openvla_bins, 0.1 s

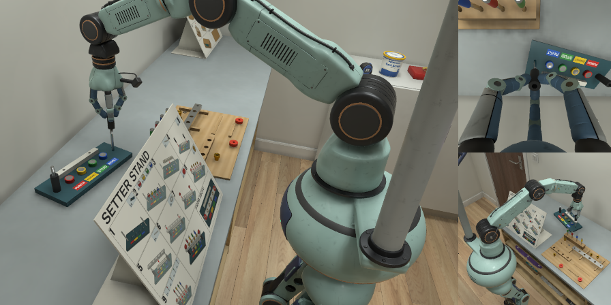R -346 -111 1080, -8 82 56, -65 38 -66, 14, tips 0 -15 146, 13 7 146, -13 8 146. Base. Camera 688, 10 -83 -56

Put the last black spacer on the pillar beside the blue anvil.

128 129 129 128 128 128 1 128 128 128 128 128 128 128 128 128 128 128 128
